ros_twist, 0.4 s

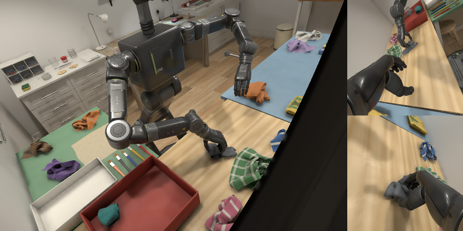R 416 -69 841, -6 -9 -99, 56 82 -11, 43, tips 15 18 125, 21 75 126, 4 75 126, -13 76 121, -28 78 109. L 347 245 969, 3 -7 -100, -37 92 -7, 62, tips 15 -8 124, 21 -85 125, 4 -85 125, -13 -86 122, -28 -88 110. Base. Camera 843 -561 1619, -63 44 -64, 68 72 -17

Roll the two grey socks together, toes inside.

right_twist: {linear: {x: 0.004, y: 0.004, z: 0.011}, angular: {x: -0.33, y: 0.22, z: 0.00}}
right_gripper: {position: 0.043}
right_thumb: {thumb_x: 0.000, thumb_y: 0.000, thumb_z: 0.000}
right_index: {index_x: 0.000, index_y: 0.000, index_z: 0.000}
right_middle: {middle_x: 0.000, middle_y: 0.000, middle_z: 0.000}
right_ring: {ring_x: 0.000, ring_y: 0.000, ring_z: 0.000}
right_little: {little_x: 0.000, little_y: 0.000, little_z: 0.000}
left_twist: {linear: {x: 0.000, y: 0.000, z: 0.000}, angular: {x: 0.00, y: 0.00, z: 0.00}}
left_gripper: {position: 0.062}
left_thumb: {thumb_x: 0.000, thumb_y: 0.000, thumb_z: 0.000}
left_index: {index_x: 0.000, index_y: 0.000, index_z: 0.000}
left_middle: {middle_x: 0.000, middle_y: 0.000, middle_z: 0.000}
left_ring: {ring_x: 0.000, ring_y: 0.000, ring_z: 0.000}
left_little: {little_x: 0.000, little_y: 0.000, little_z: 0.000}
cmd_vel: {linear: {x: 0.000, y: 0.000}, angular: {z: 0.000}}
